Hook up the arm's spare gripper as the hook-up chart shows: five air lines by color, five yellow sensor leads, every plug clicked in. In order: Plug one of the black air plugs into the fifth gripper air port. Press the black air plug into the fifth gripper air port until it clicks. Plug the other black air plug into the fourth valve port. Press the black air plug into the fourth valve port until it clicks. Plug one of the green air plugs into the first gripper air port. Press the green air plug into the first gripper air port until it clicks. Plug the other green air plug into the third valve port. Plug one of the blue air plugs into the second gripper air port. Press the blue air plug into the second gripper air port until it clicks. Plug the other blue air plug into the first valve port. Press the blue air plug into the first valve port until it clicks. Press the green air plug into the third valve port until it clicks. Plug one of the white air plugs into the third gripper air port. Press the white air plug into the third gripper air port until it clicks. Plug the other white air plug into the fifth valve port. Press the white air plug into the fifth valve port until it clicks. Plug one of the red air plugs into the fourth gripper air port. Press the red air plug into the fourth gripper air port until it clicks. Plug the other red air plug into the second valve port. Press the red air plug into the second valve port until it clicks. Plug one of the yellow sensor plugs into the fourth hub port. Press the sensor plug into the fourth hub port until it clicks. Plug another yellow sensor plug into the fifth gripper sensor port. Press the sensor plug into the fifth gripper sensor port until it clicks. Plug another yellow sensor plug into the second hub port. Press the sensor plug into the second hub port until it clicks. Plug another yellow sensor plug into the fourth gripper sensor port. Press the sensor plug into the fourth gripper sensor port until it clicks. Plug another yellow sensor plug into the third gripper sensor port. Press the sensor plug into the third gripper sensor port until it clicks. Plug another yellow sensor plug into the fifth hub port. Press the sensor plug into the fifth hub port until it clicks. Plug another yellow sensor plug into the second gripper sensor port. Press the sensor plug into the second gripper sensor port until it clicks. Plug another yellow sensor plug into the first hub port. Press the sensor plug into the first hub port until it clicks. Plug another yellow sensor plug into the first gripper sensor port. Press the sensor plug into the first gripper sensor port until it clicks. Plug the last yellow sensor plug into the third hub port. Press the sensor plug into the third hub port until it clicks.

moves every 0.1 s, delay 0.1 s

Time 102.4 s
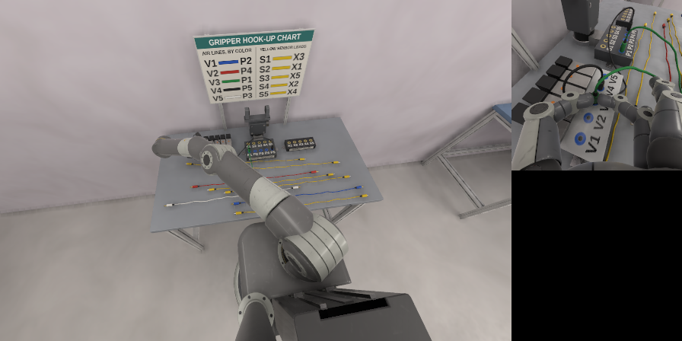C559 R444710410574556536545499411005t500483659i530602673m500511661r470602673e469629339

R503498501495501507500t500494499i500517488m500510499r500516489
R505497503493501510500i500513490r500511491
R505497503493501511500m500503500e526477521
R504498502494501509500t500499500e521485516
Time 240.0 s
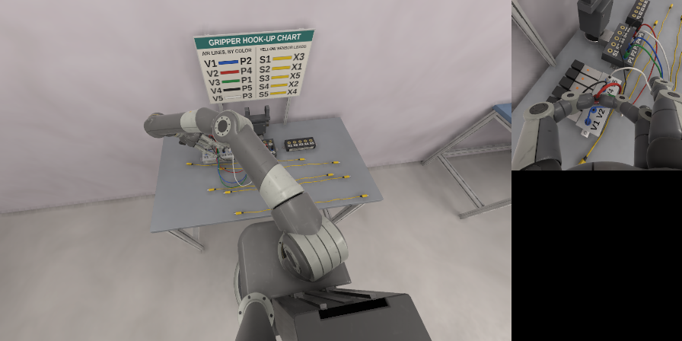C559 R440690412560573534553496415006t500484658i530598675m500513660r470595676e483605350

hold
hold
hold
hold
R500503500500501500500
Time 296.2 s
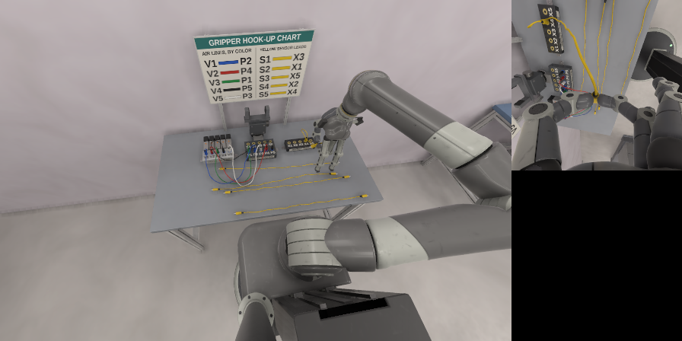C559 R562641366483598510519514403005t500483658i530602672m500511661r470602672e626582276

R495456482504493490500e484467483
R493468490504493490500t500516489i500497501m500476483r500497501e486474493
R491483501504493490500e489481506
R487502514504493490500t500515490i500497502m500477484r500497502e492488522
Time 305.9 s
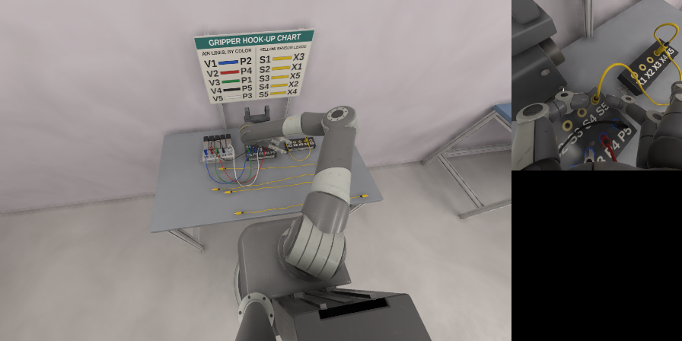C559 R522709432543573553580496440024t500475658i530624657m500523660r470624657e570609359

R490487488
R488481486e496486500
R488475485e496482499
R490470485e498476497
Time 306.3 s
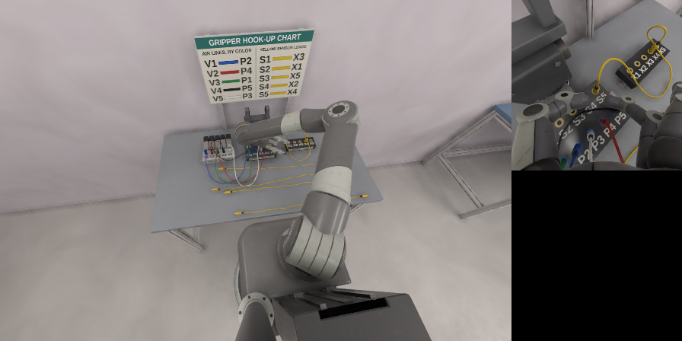C559 R518702427543573553580496440024t500475658i530624657m500523660r470624657e569605359

R493466487e497474496
R502467489499503499500e500473494
R515473490499506500500e507476491
R529481491499509500500e513480489
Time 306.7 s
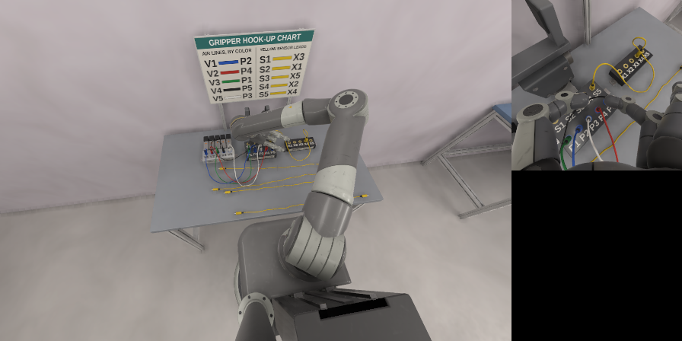C559 R517688421545573552579496438024t500475658i530624657m500523660r470624657e569593357

R540491491498511499500e516486489
R547498491498513499500e518490488
R550502490498513499500e518493488
R551503489498513499500e519493487
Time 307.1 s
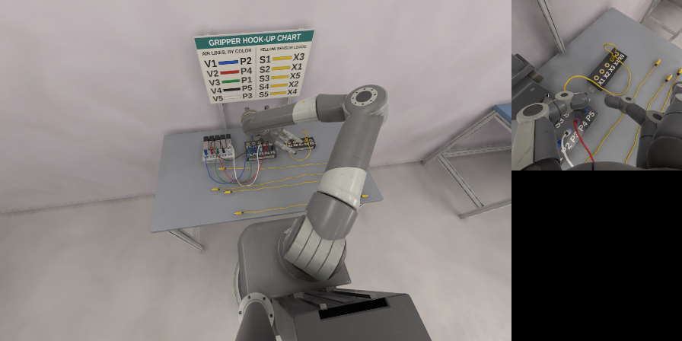C559 R535685416553574542567494426024t500475658i530624657m500523660r470624657e576586352

R552503489498514499500e518494487
R551503490499514499500e518496487
R551503490499514499500e518497487
R552503490498514498500e517497487
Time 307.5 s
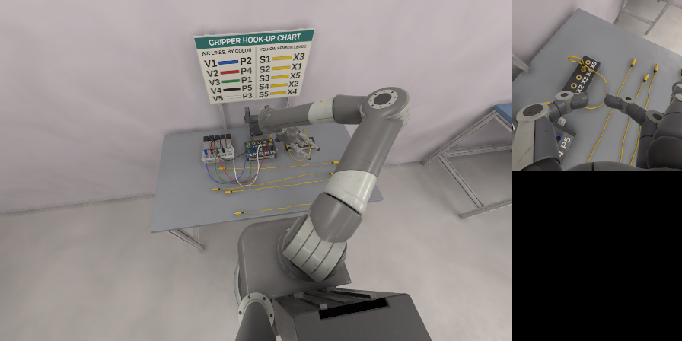C559 R559686411561574529550492414024t500475658i530624657m500523660r470624657e585584346

R551503490498513499500e516498487
R551503490498513499500e516499487
R551502489498514499500e516501487
R549505490499513499500e515504489
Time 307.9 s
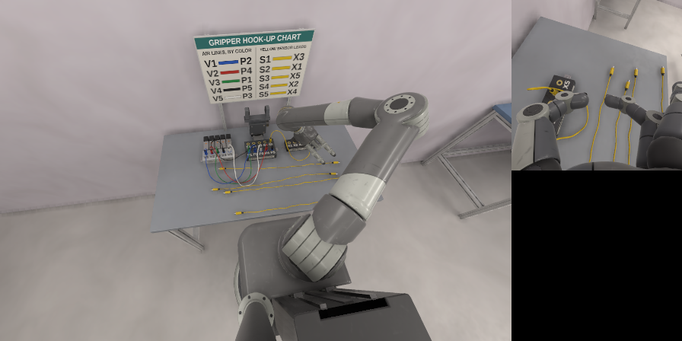C559 R582687407567573513531489406024t500475658i530624657m500523660r470624657e593583339

R545510491499511499500e514508491
R539516492499509499500e512512494
R534523493499508499500e510518498
R528529495500506499500e509522500
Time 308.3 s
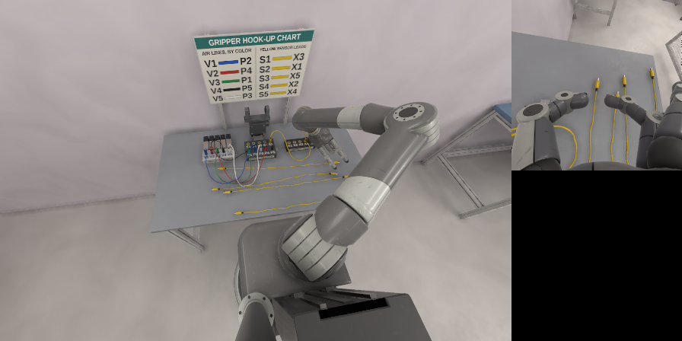C559 R601693403569573501515487402024t500475658i530624657m500523660r470624657e600586335

R524534495500504499500e508525501
R520534495500503500500e507525501
R517530496500503500500e506522500
R513522498500502500500e504517500
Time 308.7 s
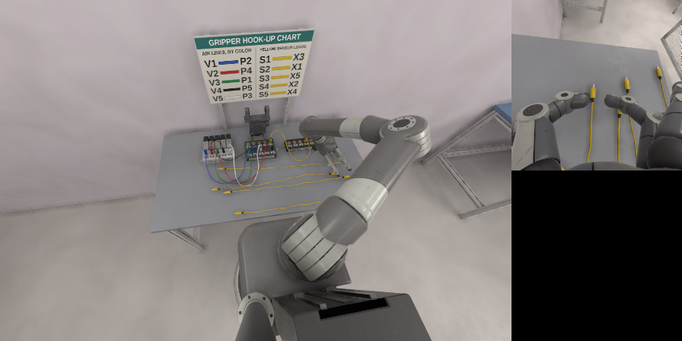C559 R611706400569572496508486401024t500475658i530624657m500523660r470624657e603597335

R508515498e503513500
R504508499
R501504499
hold
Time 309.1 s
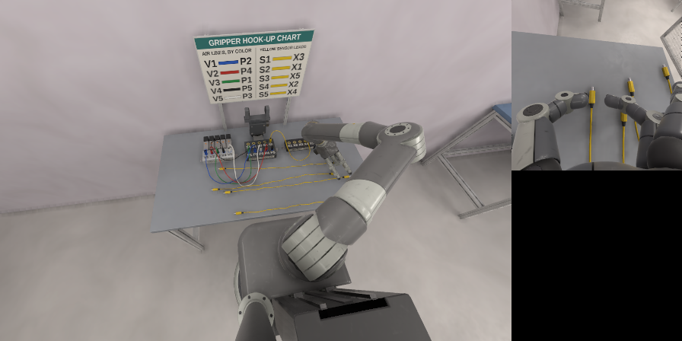C559 R615714400569572494506486401024t500475658i530624657m500523660r470624657e605603335

hold
hold
R500502500
R500506501
R500510501
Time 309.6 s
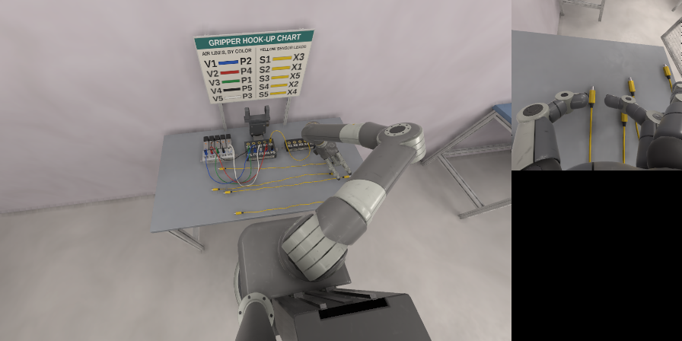C559 R615715400569572494506486401024t500475658i530624657m500523660r470624657e605603335

R500513501
R500516500
R501516500e500515502
R500512500
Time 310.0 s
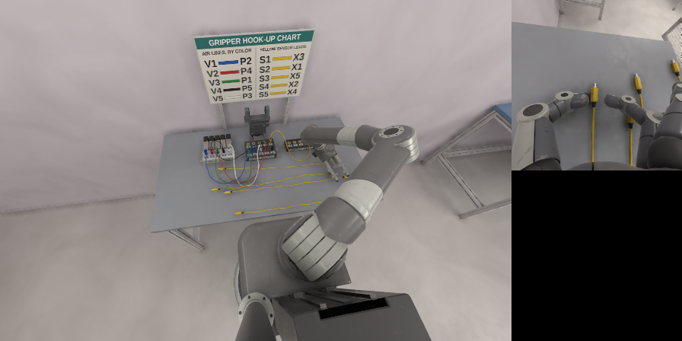C559 R615721400569572494506486401024t500475658i530624657m500523660r470624657e604607337

R500509500
R500505500
R500503500
R500502500
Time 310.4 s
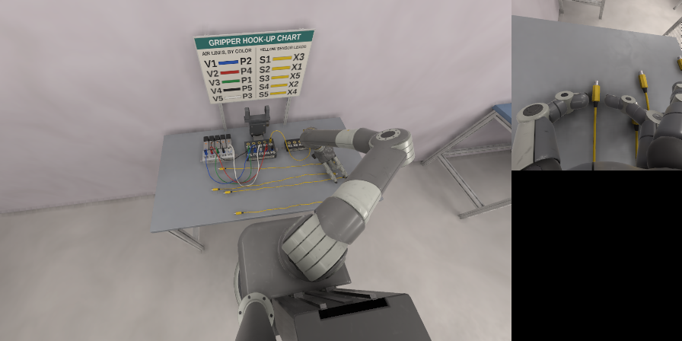C559 R615725400569572494506486401024t500475658i530624657m500523660r470624657e604611337

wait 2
Rt500504500m500495500
hold
Rt500504500
Rt500503500m500495500
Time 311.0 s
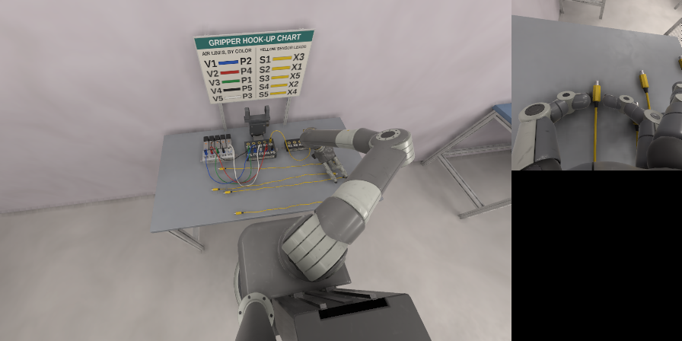C559 R615725400569572495506487401017t500478657i530624657m500519660r470624657e604611337

Rt500503500m500495500
hold
Rt500503500m500495500
Rt500503500m500495500
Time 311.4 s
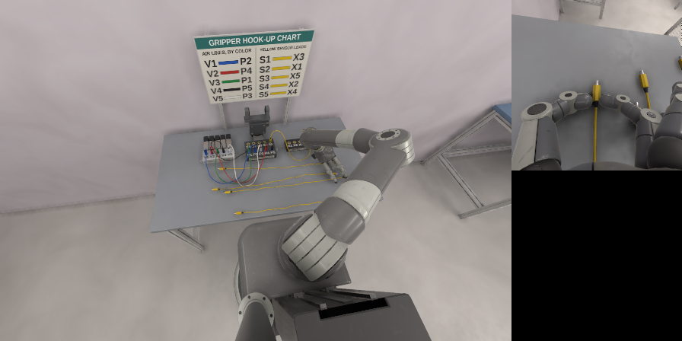C559 R615725400569572495506486401009t500481657i530624657m500514660r470624657e604611337

Rt500504500m500495500
Rt500501499m500496498r500500501
Rt500508495i500494505m500486491r500495504
Rt500513491i500493506m500477483r500493506
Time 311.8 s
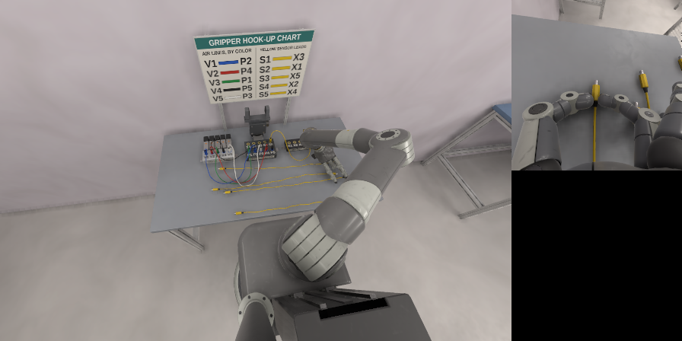C559 R615725400569572494506486401006t500482658i530624657m500512661r470624657e604611337

Rt500516490i500493506m500474481r500493506
Rt500517490i500492506m500473481r500492506
Ri500492506r500492506
Ri500492506r500492506
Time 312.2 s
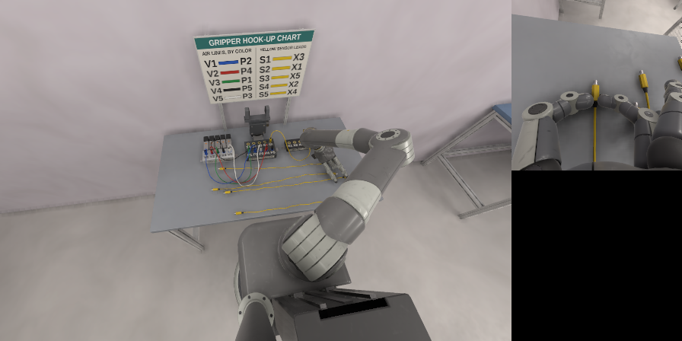C559 R615725400569572494506486401005t500483657i530615664m500511660r470618662e604611337

R500500500i500492505r500492506
R500497500i500492505
R501491501i500492505r500492505
R503485501i500492505r500492505
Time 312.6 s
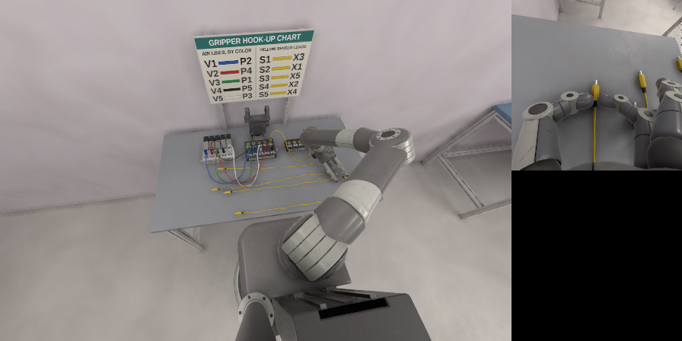C559 R615724400569572494506485401005t500483658i530607670m500511660r470614665e604611337

R507476501t500516490i500493504m500475483r500492505e506485492
R511468501500501501500t500513492i500495503m500480487r500492505e508479488
R517461503t500509495i500495502m500485491r500492505e509473484
R521456504500501502500t500508495i500498501m500487492r500491504e510472481
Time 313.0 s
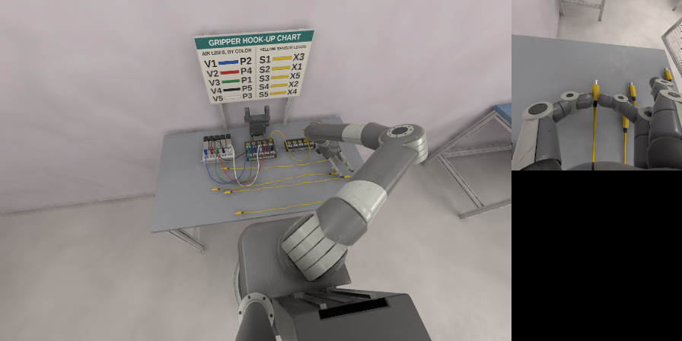C559 R619712401568573494506486401005t500483658i530598675m500511660r470603673e606603334

R523454504500500502500r500494503e509473481
R525453503500500502500i500499500e507473481
R524452503500501502500t500509495i500500499m500486492r500497501e506475481
R522451504500501502500e504477483
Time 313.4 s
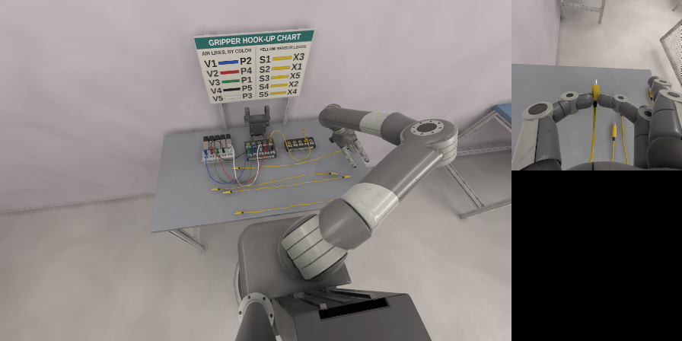C559 R630691402566575494506487401005t500483658i530596676m500511660r470596676e610591326

R521451503500501502500i500499500e502476483
R519450503t500508495m500487492e500477485
R518450503500500502500r500501500e499478486
R518450503t500509495m500486492e498480487
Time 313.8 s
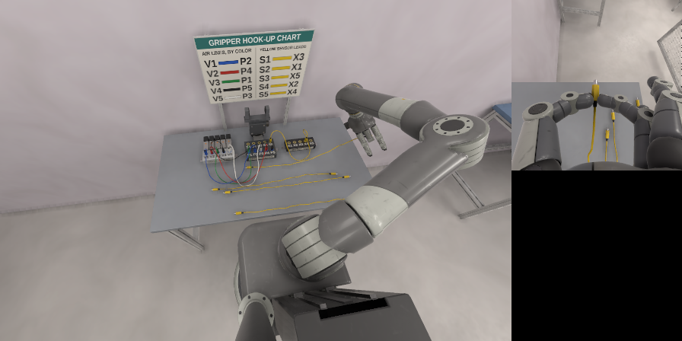C559 R638669404563577494506487401005t500483658i530595676m500511660r470593677e611581318

R517449502500501502500m500487492e496481489
R517449502500501502500t500510494m500484491e495482491
R517449502500500502500t500508495m500487492e495484493
R517450502500501502500e494486495
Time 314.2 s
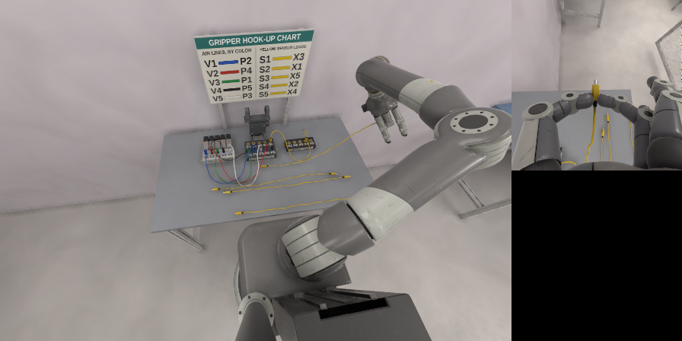C559 R646646405560579494506488401005t500483658i530595676m500511660r470595677e610572313

R518450502t500510494m500485491e494488498
R517450503500500501500i500499501r500499500e493490500
R515453502500500502500t500508495m500487492e492492503
R513457502501501503500t500510494m500485491e492494506
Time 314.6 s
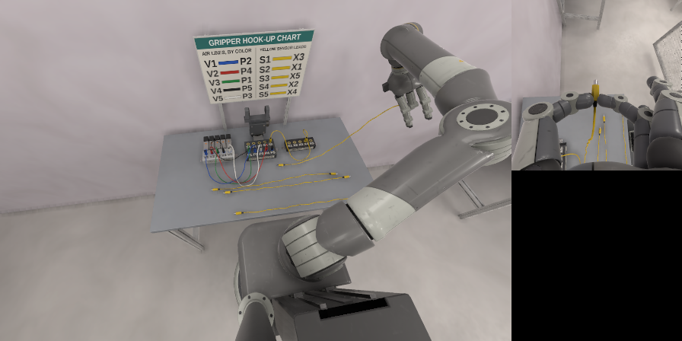C559 R654623406558581494506488401005t500483658i530594676m500511660r470594677e607566312

R506470502501501506500t500512493m500482489r500501500
R497487501501502509500t500511493m500483489r500501500
R487504501501502512500t500510494i500499500m500485491r500499500
R478520500501503515500t500508495m500487493
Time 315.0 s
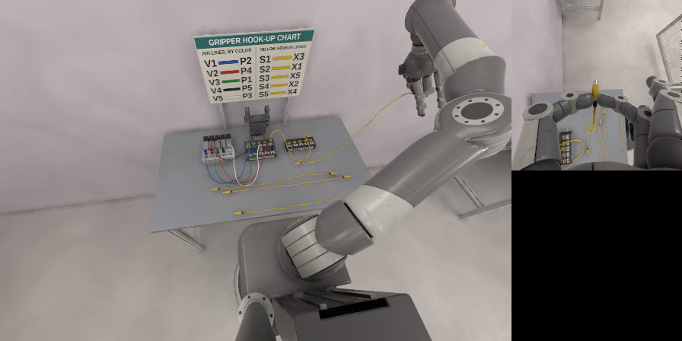C559 R654613406548588494505490401005t500483658i530594677m500511660r470595677e604565314

R473530499501503517500t500509495i500500499m500486492r500499500
R471534499501503518500t500511494i500501499m500483490r500501500
R470535499502503519500t500513492i500502499m500481488e514517498
R470536499502503519500t500514491m500478486
